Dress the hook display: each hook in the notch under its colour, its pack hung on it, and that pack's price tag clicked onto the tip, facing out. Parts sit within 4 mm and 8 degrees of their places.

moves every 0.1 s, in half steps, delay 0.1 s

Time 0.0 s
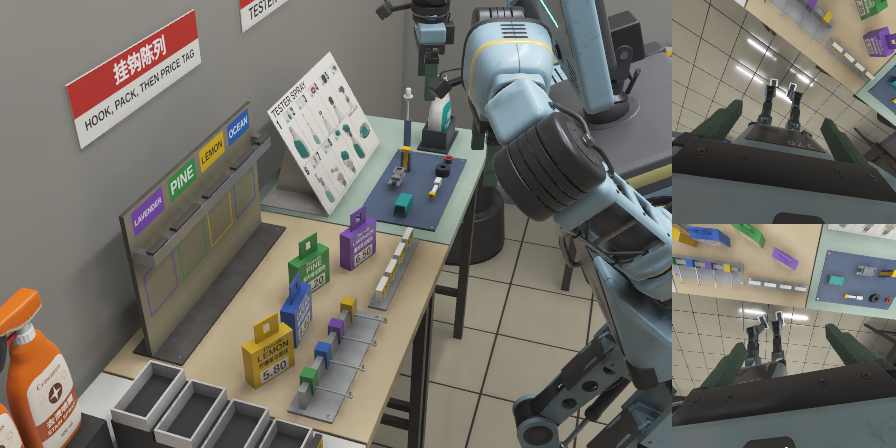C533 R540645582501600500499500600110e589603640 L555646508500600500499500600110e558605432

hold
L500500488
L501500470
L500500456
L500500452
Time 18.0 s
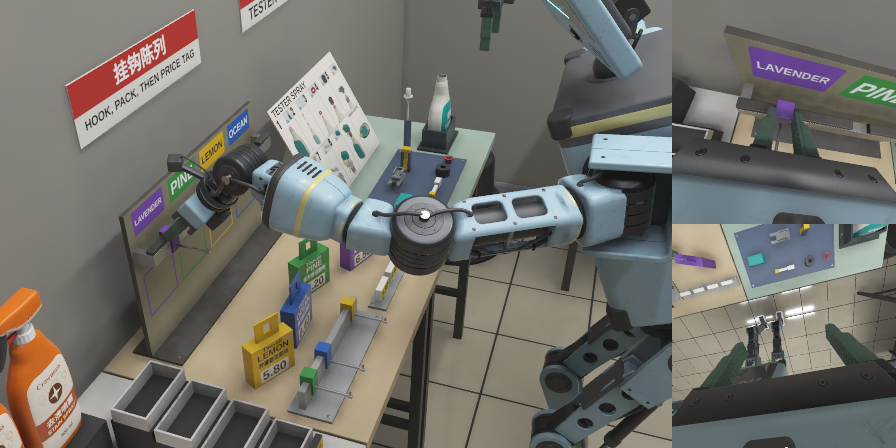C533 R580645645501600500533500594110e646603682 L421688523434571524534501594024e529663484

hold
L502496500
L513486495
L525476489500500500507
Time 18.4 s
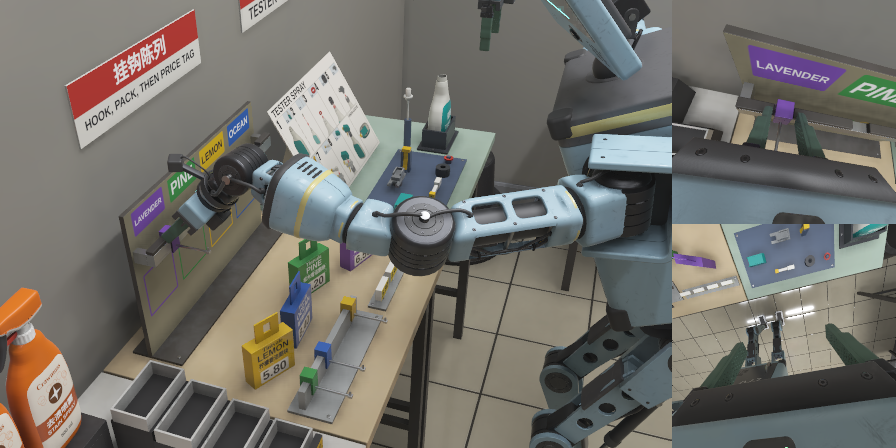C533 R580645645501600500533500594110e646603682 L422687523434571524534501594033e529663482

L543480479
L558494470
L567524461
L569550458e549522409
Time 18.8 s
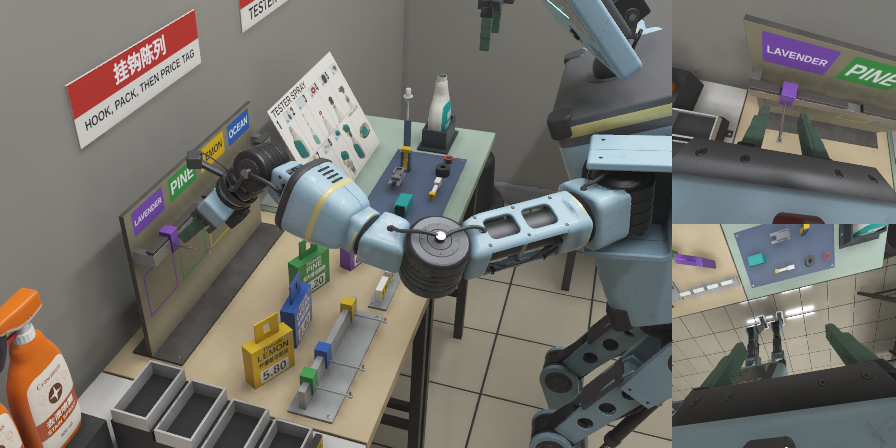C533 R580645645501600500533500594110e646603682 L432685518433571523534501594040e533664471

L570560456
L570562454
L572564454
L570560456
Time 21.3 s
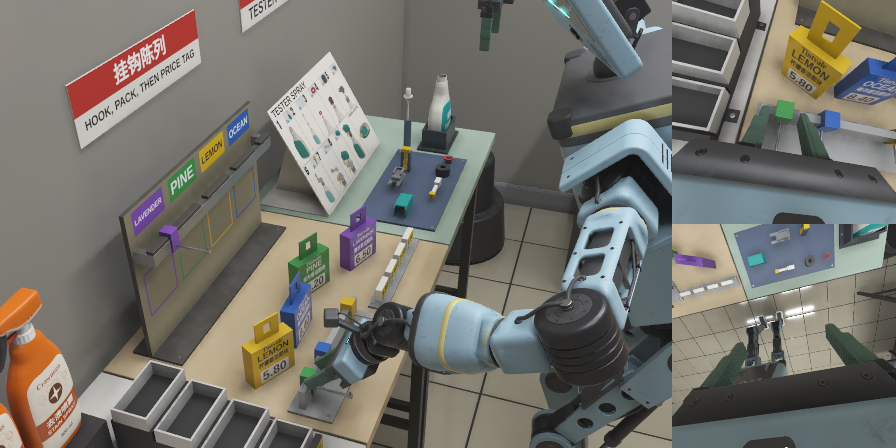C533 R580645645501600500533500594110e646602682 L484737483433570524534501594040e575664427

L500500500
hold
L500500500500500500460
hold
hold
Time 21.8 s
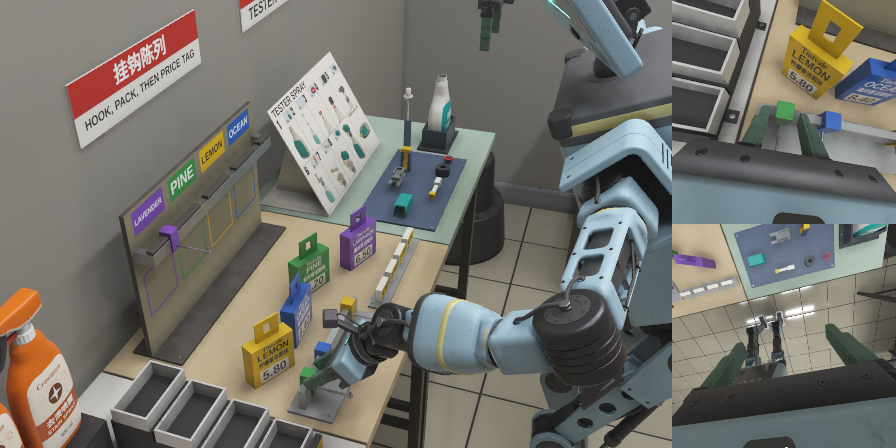C533 R580645645501600500533500594110e646602682 L484737483433570523534501594037e575664427

hold
L500496500
L500480500
L500460500
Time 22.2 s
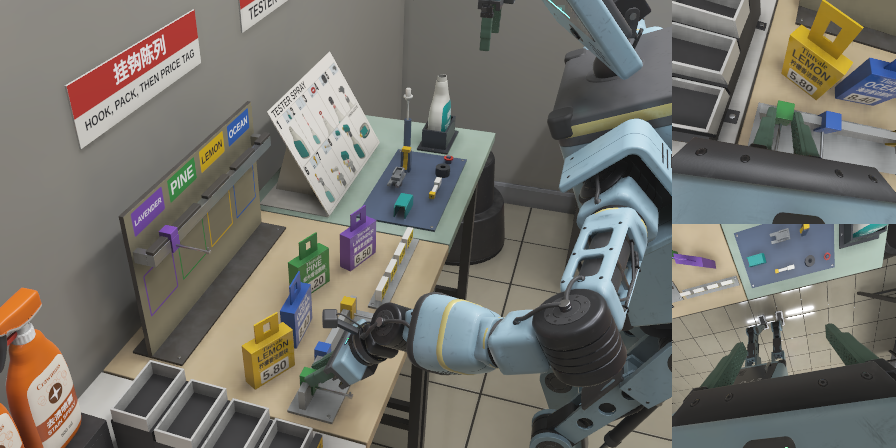C533 R580645645501600500533500594110e646602682 L484737483433571523534501594023e575664427

L500440504
L495424511
L480420534
L465424556
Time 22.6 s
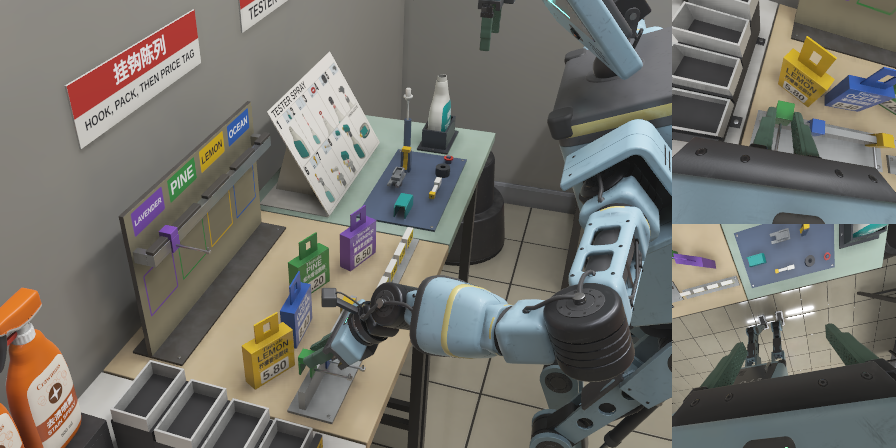C533 R580645645501600500533500594110e646602682 L484725484433570523534501594023e577661426

L458430572
L455436575498500500500e435526537
L455438577
L455434579
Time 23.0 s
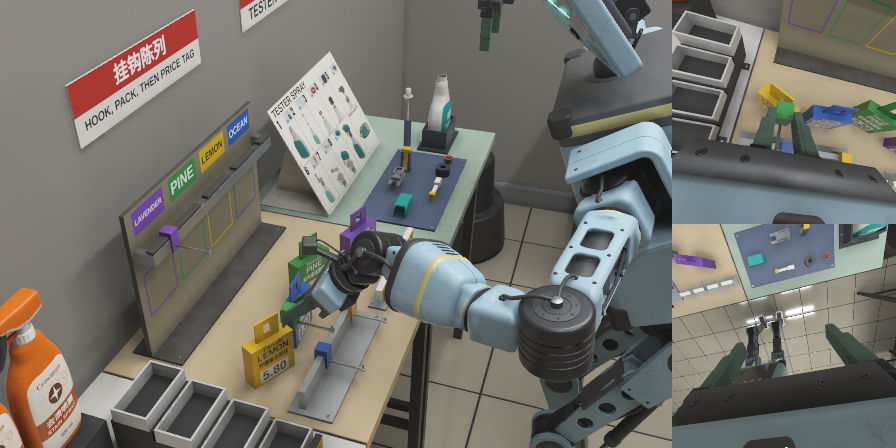C533 R580645645501600500533500594110e646603682 L475710499433571523534501594023e566666432

L457438578
L455438577
L455438577
L455438577
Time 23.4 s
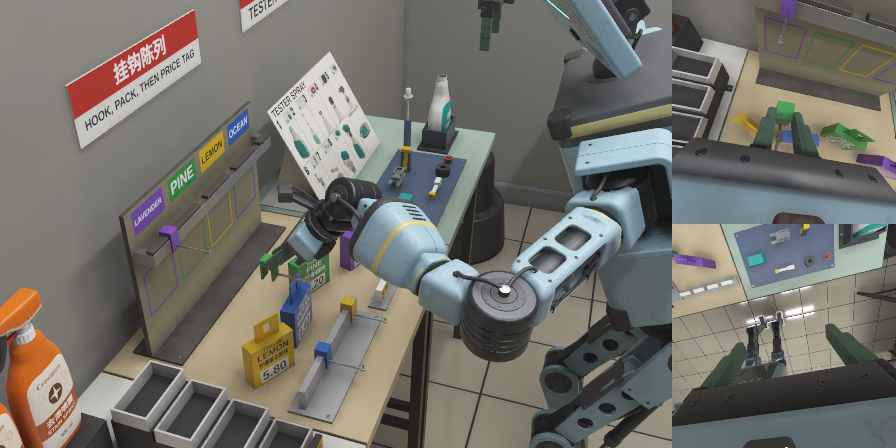C533 R580645645501600500533500594110e646603682 L464694518433571523534501594023e546669449

L455438577
L455438577
L447444576
L437456575e457470594
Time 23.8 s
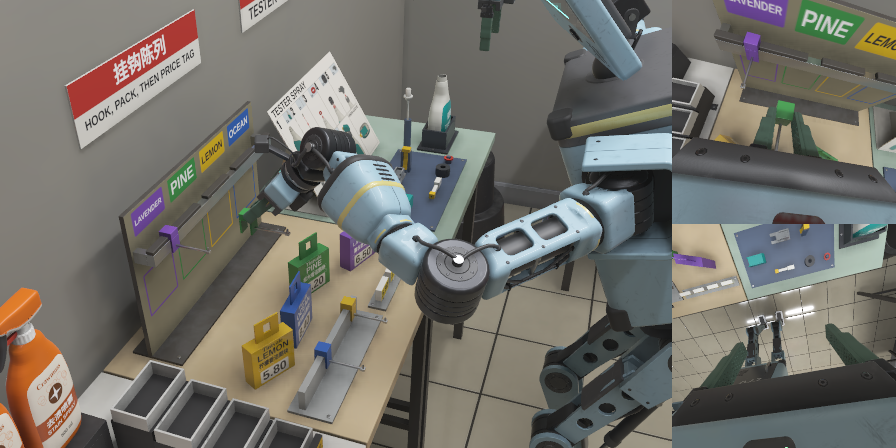C533 R580645645501600500533500594110e646603682 L455682533434571523534501594023e537667463

L424474568
L417490557
L429502538
L449506522
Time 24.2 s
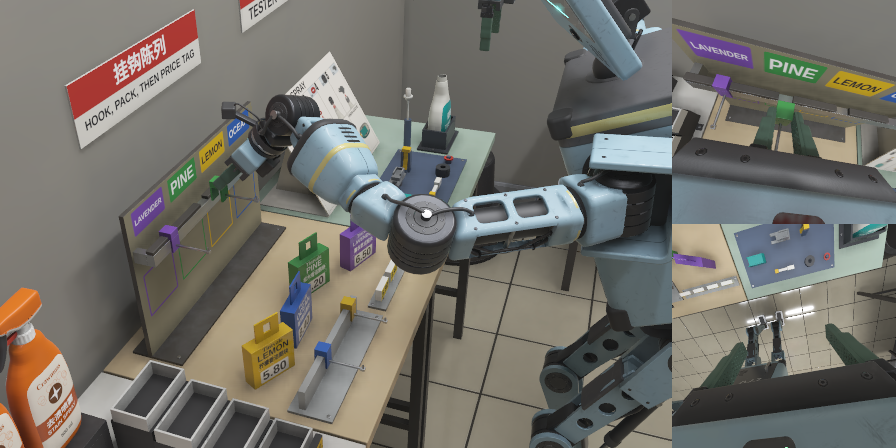C533 R580645645501600500533500594110e646603682 L439675548434571523534501594023e528661485

L471506509
L488506501
L496502500
hold
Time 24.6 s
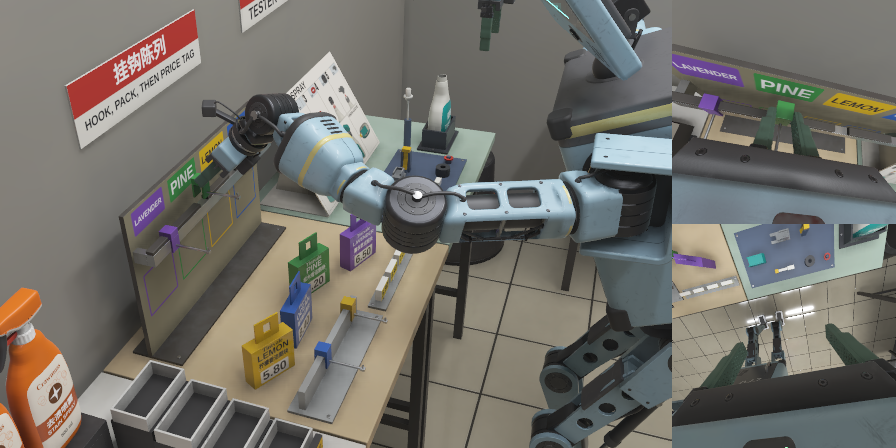C533 R580645645501600500533500594110e646603682 L432676551433571523533501594023e527660494

hold
hold
L498504498
L496510500
L498518500
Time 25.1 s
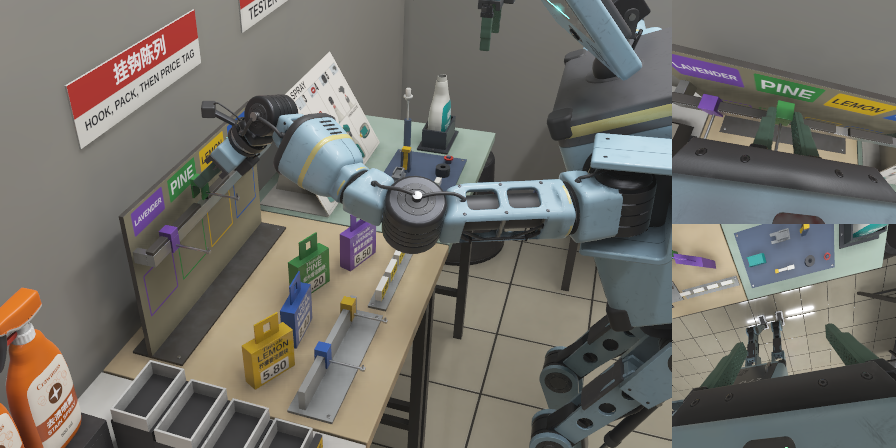C533 R580645645501600500533500594110e646603682 L431677551433571523533501594023e527660494

L500526500
L498534500
L498536500
L500532500
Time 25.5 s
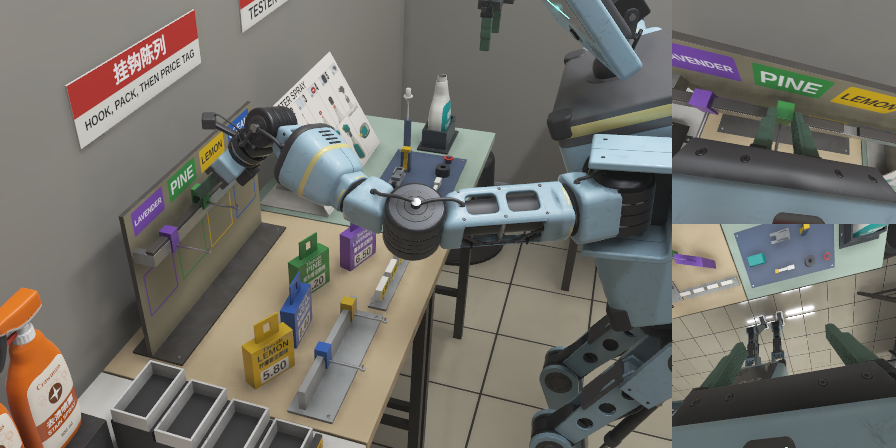C533 R580645645501600500533500594110e646603682 L431685551433571523533501594023e527665493

L500522500
L500512500
hold
hold
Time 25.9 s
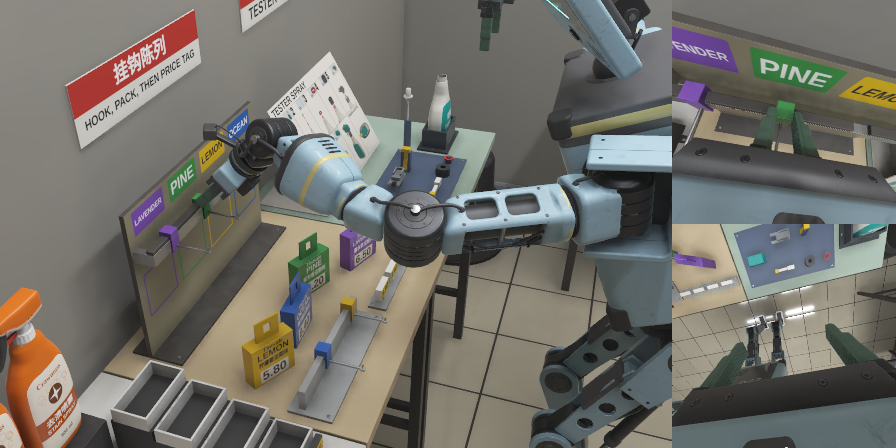C533 R580645645501600500533500594110e646603682 L431688551433571523534501594023e527666493

L500500500500500500510
hold
hold
hold
L508494497
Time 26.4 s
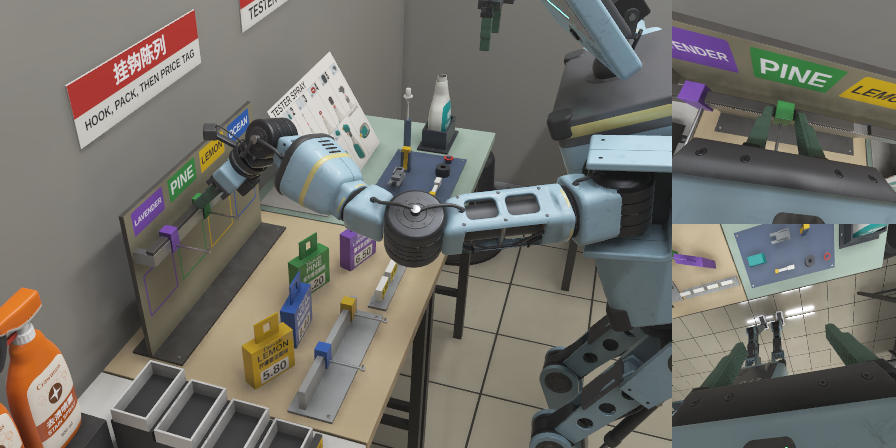C533 R580645645501600500533500594110e646603682 L431688551433571523534501594033e527666493

L521480492
L536478482500500500507e507492455
L552486470
L561510457
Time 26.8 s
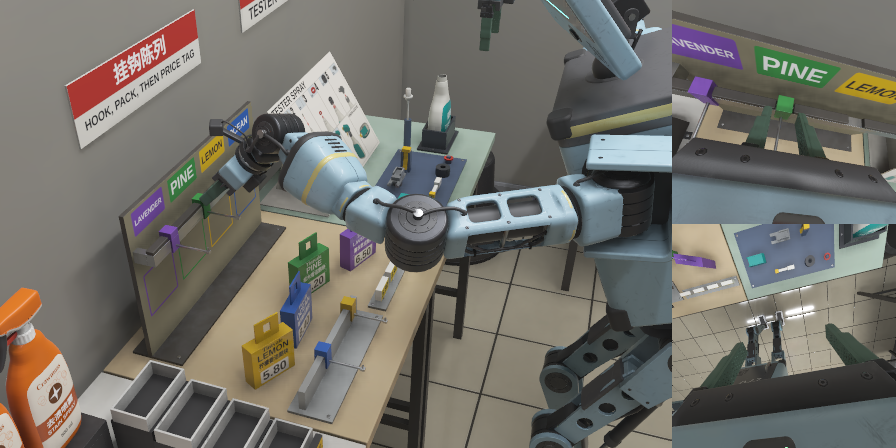C533 R580645645501600500533500594110e646603682 L435684549433571523533501594040e528665487

L564540447
L565558443
L565562441
L565562441e548518415
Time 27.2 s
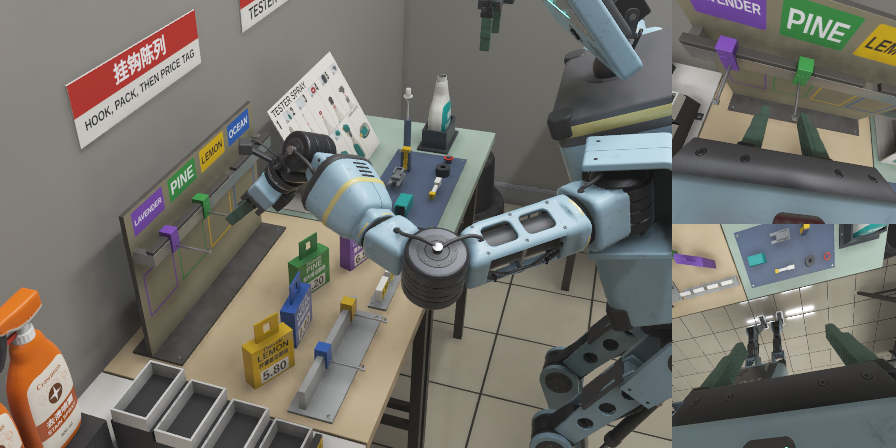C533 R580645645501600500533500594110e646603682 L449691539433571523533501594040e534671469

L565560441e552510419
L563560441e555508424
L563560443502502498500
L565562443
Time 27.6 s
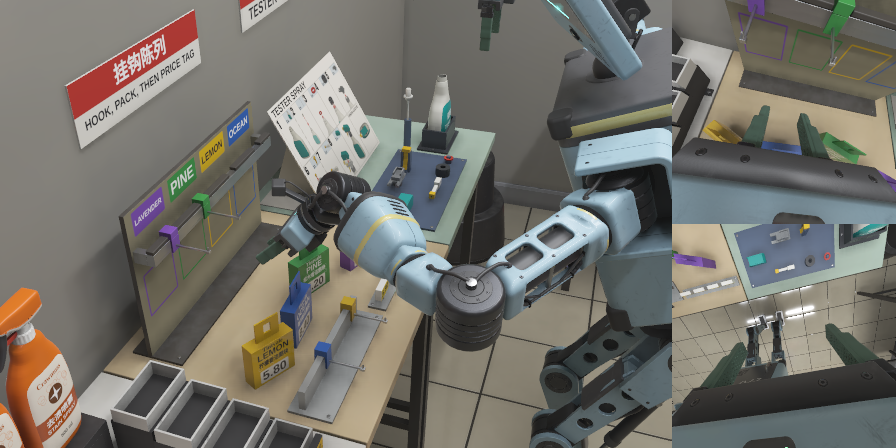C533 R580645645501600500533500594110e646603682 L464704526433570523534501594040e546674451

L565560441
L565560443
L563560443
L563560443
